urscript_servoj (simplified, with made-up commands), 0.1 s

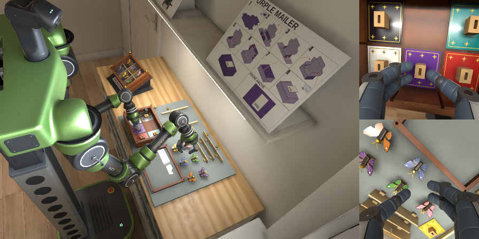R joints -21 16 103 -35 -96 -128, 559 -108 907, -1 0 -100, -73 68 0, 27, tips 0 -23 146, 12 22 147, -12 21 147. L joints 2 -17 129 35 -100 93, 383 184 851, 20 11 -97, 0 -99 -11, 22, tips 0 21 145, 12 -19 147, -12 -18 147. Torso joints 613. Base. Camera 108 -701 1982, 36 56 -75, 90 -42 11
right: servoj([-0.3606, 0.2707, 1.7890, -0.6174, -1.6826, -2.2270])
right: rq_move(200)
right: set_thumb([0.000, -0.023, 0.146])
right: set_index([0.012, 0.022, 0.147])
right: set_middle([-0.012, 0.021, 0.147])
left: servoj([0.0349, -0.3045, 2.2507, 0.6043, -1.7436, 1.6176])
left: rq_move(210)
left: set_thumb([0.000, 0.021, 0.145])
left: set_index([0.012, -0.019, 0.147])
left: set_middle([-0.012, -0.018, 0.147])
set_torso([0.613])
set_base([0.000, 0.000, 0.0000])

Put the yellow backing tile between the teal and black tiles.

right: servoj([-0.4016, 0.3627, 1.6324, -0.5526, -1.5903, -2.2696])
right: rq_move(196)
right: set_thumb([0.000, -0.024, 0.146])
right: set_index([0.012, 0.023, 0.147])
right: set_middle([-0.012, 0.022, 0.147])
left: servoj([0.1148, -0.2851, 2.3242, 0.6561, -1.8125, 1.6558])
left: rq_move(207)
left: set_index([0.012, -0.021, 0.147])
left: set_middle([-0.012, -0.020, 0.147])
set_base([0.000, 0.000, -0.0005])
